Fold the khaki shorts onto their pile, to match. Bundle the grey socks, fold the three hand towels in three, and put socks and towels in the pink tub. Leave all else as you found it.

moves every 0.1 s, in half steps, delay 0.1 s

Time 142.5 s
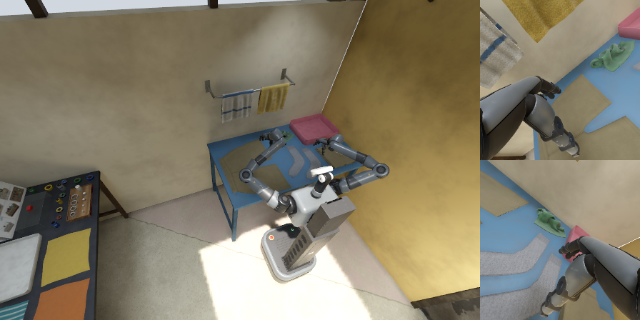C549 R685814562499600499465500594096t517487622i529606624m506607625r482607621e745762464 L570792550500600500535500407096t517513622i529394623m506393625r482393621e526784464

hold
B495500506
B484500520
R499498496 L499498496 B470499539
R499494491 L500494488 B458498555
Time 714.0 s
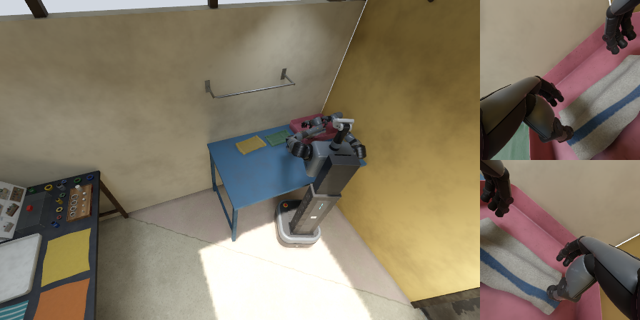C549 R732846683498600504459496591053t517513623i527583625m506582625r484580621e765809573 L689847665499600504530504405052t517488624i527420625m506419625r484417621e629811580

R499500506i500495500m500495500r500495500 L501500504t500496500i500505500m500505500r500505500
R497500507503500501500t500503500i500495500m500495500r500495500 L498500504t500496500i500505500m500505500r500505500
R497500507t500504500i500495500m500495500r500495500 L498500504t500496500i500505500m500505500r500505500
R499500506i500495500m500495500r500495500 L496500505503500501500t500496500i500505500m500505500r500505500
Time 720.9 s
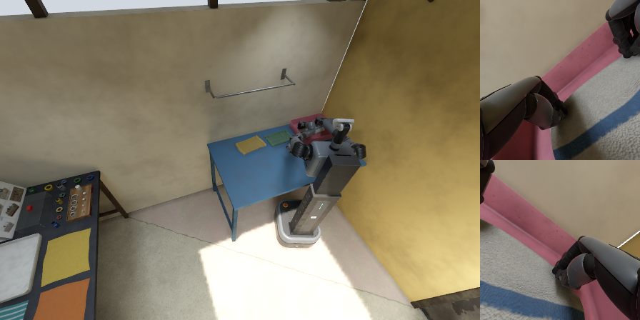C549 R725861704492595529472470591000t515546621i524550625m506549624r487547621e745808581 L683862685494597522527523406000t515455621i524451624m506451624r487453621e636809580

R500494500497500499500 L500496500
R501486497 L502488499e490494507
R502476496497500499500 L502476496497500499500
R503466491494500499500 L502466492
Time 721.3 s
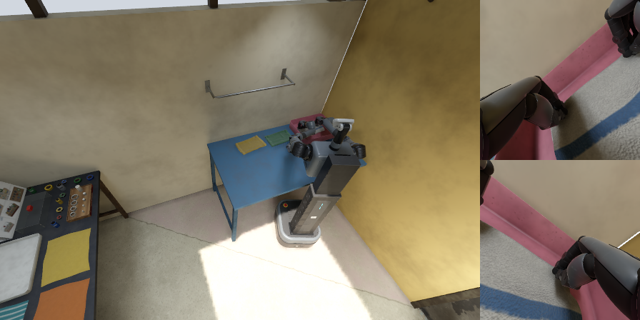C549 R725860704492596527472471592000t515546621i524550625m506549624r487547621e746809581 L683860685494597521527522406000t515455621i524451624m506451624r487453621e635809581

R501462487493496497500 L504464488496500498500
R505464485491494497500 L505466485493500497500
R505468482488494496500 L506468484491500497500
R507470481485492495500t506525487i499483491m500492495r500504500 L506470484489498498500t506474487i499516491m500507495r500496500
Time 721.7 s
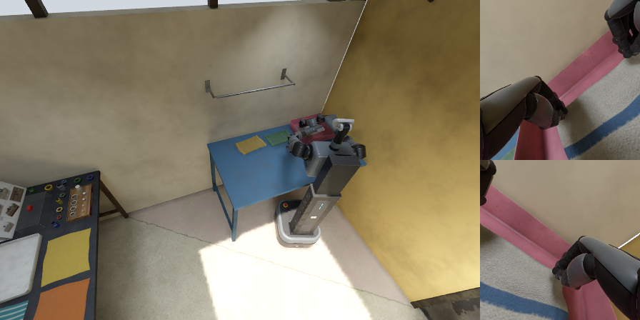C549 R726852701493597521469478592000t515546621i524550625m506549624r487547621e750808580 L684852682496598517527518405000t515455621i524451624m506451624r487453621e632808582

R508472476485490495500 L509470480489498498500
R510472472485492495500 L510472475489498498500
R509480473488494496500t505521489i499485493m500494496 L506478477492498498500t505477487i499516492m500507496
R507486481491494497500t503515492i499488495m500495497 L505486482493500500500t503485491i499512494m500505497
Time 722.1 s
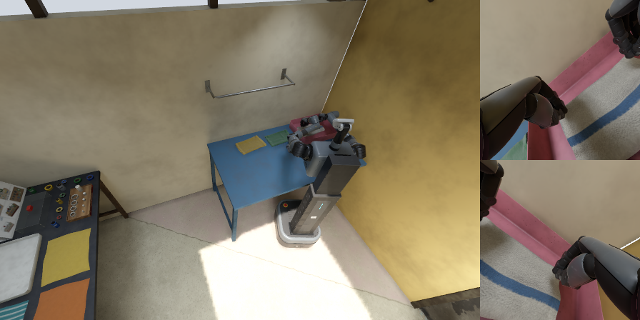C549 R728846695496599510463489592000t515546621i524551625m506550625r487551621e754806580 L686846677498600509529510405000t515454621i524449625m506449624r487449621e631807583

R502494489t502508496i499493497m500498499 L502494492494500499500t502492496i499508497m500503499
Rt501500499i500497499m500500499 Lt501500499i500503499m500501500
Rt500495500i500501500m500502501 Lt500505501i500499501m500499501
Lt500504500m500499501
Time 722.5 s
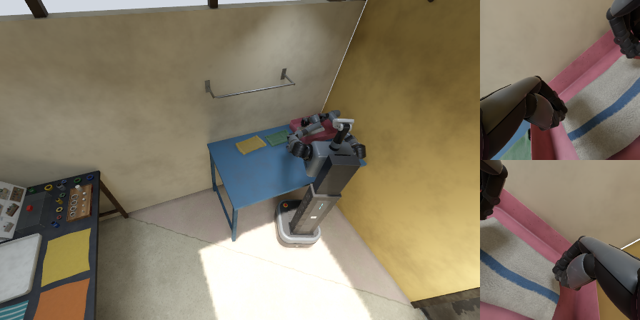C549 R729845693497600507461492592000t515544621i524552625m506551624r487551621e756805580 L686845675498600507529507405000t515456621i524448625m506449625r487449621e631807583

hold
R500502500t500492502i501506502m500507502r499507501 L502498499t499505500i500497500m500495500r500496500
Rt500478503i502521503m500521502r499516502 L502496499t499512501i501487502m500488501r499492500
R500504500497500499500t500468502i503529502m500531501r498527501 L501496497t500518502i502481501m500482501r498482501
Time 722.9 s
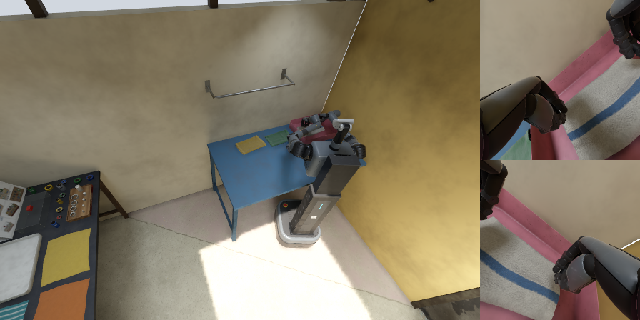C549 R729845693497600507461492592003t515537622i524556626m506556626r487555621e756805580 L686845675498600507529507405000t515462621i524446625m506446625r487447621e631806583

R501504502t500472500i503527499m500523499r498527499 L499494498t501516502i502481501m500485500r499487500
R501504502t501483499i502518498m500515498 L499494498t501509501i501490499m500490499r499491499
R500506500499500498500i501508498m500507498r499510499 L501492497i500497498m500496499r500495499
R500506500t501498500 L501492497
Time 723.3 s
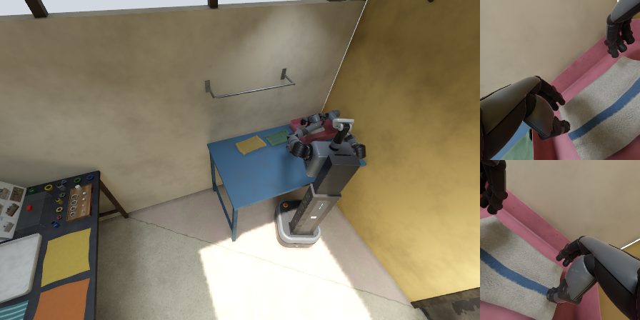C549 R729846693498600506461494592062t516507623i527586626m506584626r484584621e755804580 L686844675498600507529507405034t516478623i526427626m506429625r486432621e631806583

R499504503497502499500i500500499 L501492497t501500500i500501499
R499504503 L501494497r500499500
R498504501t501501500i500499499 L501494497i500501500m500501500
R501506502 L501492497
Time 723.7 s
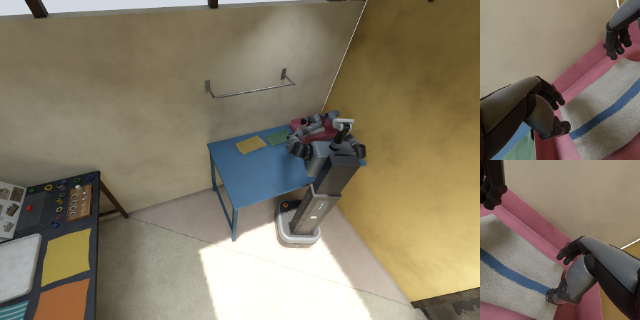C549 R729847693498600504462495592065t516506623i527587625m506587625r484586621e754804581 L687842674498600507529507405034t516478623i526428625m506428625r485429621e630806583

R501506502497500499500 L501492497
R501506502 L501492497
R501506502 L501494497
R500504500499500498500 L501494497
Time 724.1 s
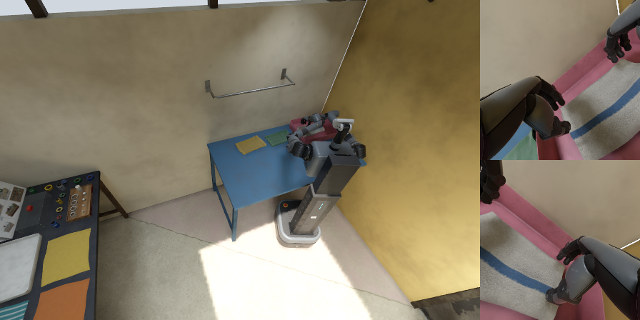C549 R730849694499600503462497592064t517507623i527586624m506587625r484586621e752803582 L687841674498600507529507405033t516478623i526429625m506429625r485429621e630806583

R500504500 L502492499
R501504502497502499500 L501492497
R499506503 L501492497
R498506501 L501494497
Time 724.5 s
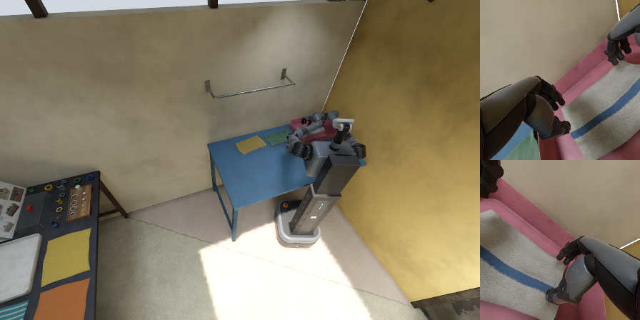C549 R730850694499600502462498593064t517507623i527586624m506587625r484586621e751802583 L687839673498600507529507405033t516478623i526429625m506429625r485429621e630806583

R500506500499500498500 L501494497
R501504502 L501494497
R501502502
L500498500
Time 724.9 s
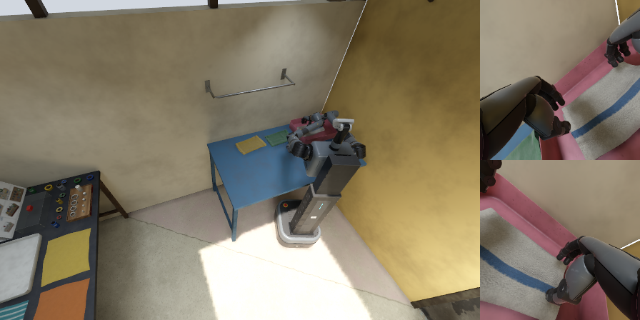C549 R730851694500600501462499593064t517507623i527586624m506587625r484586621e750802583 L687838673498600507529507405033t516478623i526429625m506429625r485429621e630806583

L500498500
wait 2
R500506500
R500514500
R500522500
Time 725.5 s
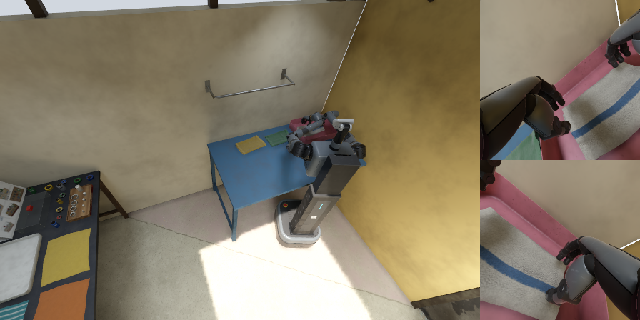C549 R730852694500600501462499593064t517507623i527586624m506587625r484586621e750801584 L687838673498600507529507405033t516478623i526429625m506429625r485429621e630805583

R500528500
R497530499
R497528499
R500524500
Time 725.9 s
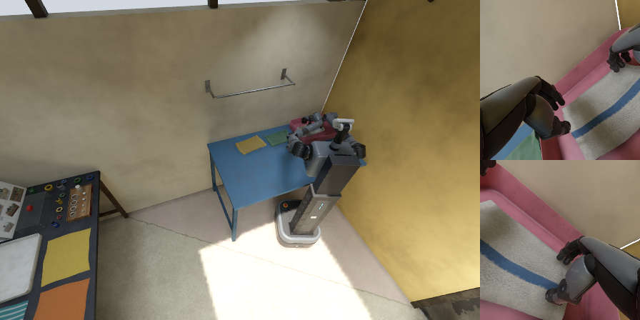C549 R730858694500600501462499593064t517507623i527586624m506587625r484586621e747802584 L687838673498600507529507405033t516478623i526429625m506429625r485429621e630805583

R500516500
R500508500
Rt500500501
Rm500500499
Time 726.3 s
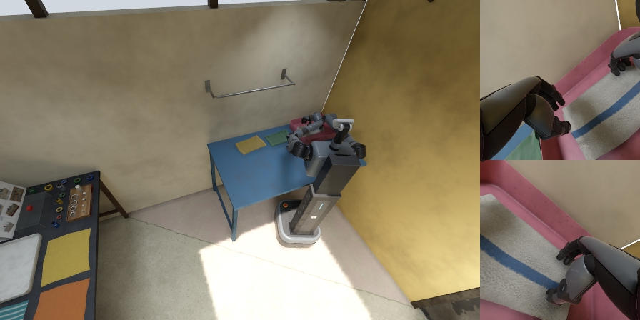C549 R730861695500600501462499593063t517507623i527586624m506587625r484586621e746802584 L687837673498600507529507405033t516478623i526429625m506429625r485429621e630805583

Rt500501501i500501500
R502504499t500498500i500503500m500502499r500503500
R501504497t500491500i501510500m500509500r499509500
R502504496t500484499i502517500m500516500r499513500
R502504496t500482498i502517499m500517500r499511500
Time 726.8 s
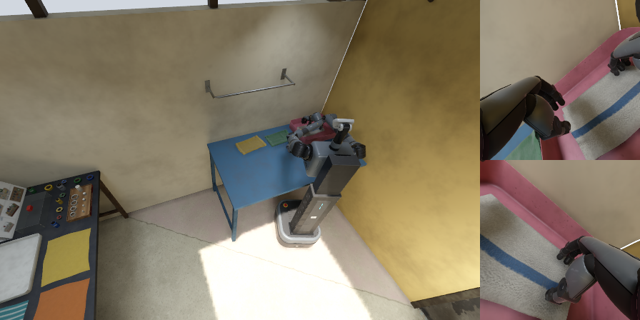C549 R730861694500600501462499593068t517505624i527589625m506589624r484589621e746802584 L687838673498600507529507405033t516478623i526429625m506429625r485429621e630805583

R502504496t500486497i501512498m500513499
R502502496m500508499
Rt501500500i500502499
R501500497t500512503i500497501m500497501r500498500
